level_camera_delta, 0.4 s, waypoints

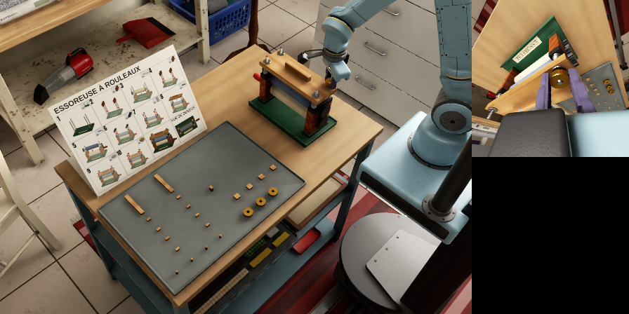R 287 961 1076, 0 100 0, 29 0 -96, 26. Base. Camera 1168, 0 78 62, 100 0 0

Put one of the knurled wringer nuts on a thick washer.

R504500499500541500474 B500500500
